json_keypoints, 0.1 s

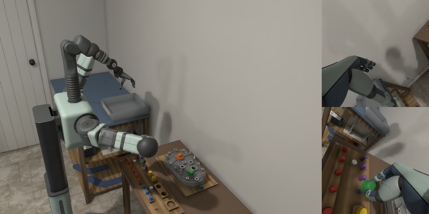R 370 -136 90, 0 0 -100, 57 82 0, 11, tips 13 22 104, 13 53 105, 6 37 56, -9 34 51. L 462 332 347, 0 0 -100, -100 0 0, 81, tips 13 10 103, 18 -89 104, 3 -89 105, -11 -90 102. Base. Camera -140 -1276 1108, 42 78 -47, 89 -46 3
{"right": {"points": [370.7, -135.5, 210.0, 361.4, -148.2, 90.0, 379.0, -123.2, 89.9], "thumb": [12.8, 22.0, 104.3], "index": [12.7, 53.1, 105.3], "middle": [5.6, 37.3, 56.1], "ring": [-8.5, 33.8, 50.5]}, "left": {"points": [462.4, 332.2, 466.7, 411.9, 332.3, 346.8, 512.5, 332.2, 346.6], "thumb": [12.6, 10.3, 103.3], "index": [17.8, -89.0, 104.3], "middle": [3.4, -89.5, 105.3], "ring": [-10.6, -90.1, 102.1]}, "base": [0.0, 0.0, 0.000]}

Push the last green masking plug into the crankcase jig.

{"right": {"points": [406.7, -158.3, 238.5, 399.5, -165.8, 118.6, 412.6, -150.8, 118.5], "thumb": [13.7, 32.9, 101.7], "index": [14.9, 42.5, 101.9], "middle": [5.6, 37.3, 54.3], "ring": [-8.5, 33.8, 49.7]}, "left": {"points": [462.7, 332.2, 466.7, 412.1, 332.2, 346.8, 512.7, 332.2, 346.5]}, "base": [-0.1, 0.0, 0.000]}
